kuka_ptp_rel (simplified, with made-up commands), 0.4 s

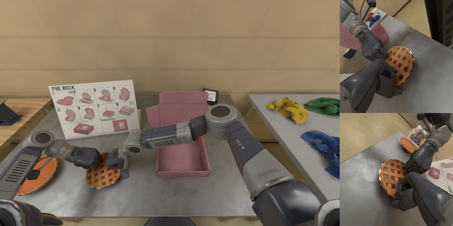R joints -13 78 -105 74 84 -35 -2, 341 236 16, 0 0 -100, -1 100 0, 0, tips 15 26 125, 20 33 77, 6 34 78, -9 30 84, -21 39 95. L joints 92 58 -87 88 94 -94 -93, 340 362 17, 0 0 -100, -1 100 0, 0, tips 15 -26 125, 20 -33 76, 6 -34 78, -9 -31 85, -21 -40 95. Torso joints 550. Base. Head 0 45. Camera 115 3 613, 71 0 -71, 0 -100 0

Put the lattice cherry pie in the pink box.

R: PTP_REL {A1 -2.43, A2 -0.50, A3 1.11, A4 -2.93, A5 0.74, A6 -0.56, A7 -0.98}
R: SET_thumb({thumb_x 7.7, thumb_y -1.0, thumb_z -1.2})
R: SET_little({little_x -1.1, little_y 0.4, little_z 0.7})
L: PTP_REL {A1 -0.24, A2 -0.93, A3 -0.47, A4 1.90, A5 -0.80, A6 0.74, A7 2.03}
L: SET_thumb({thumb_x 7.1, thumb_y -0.4, thumb_z -0.1})
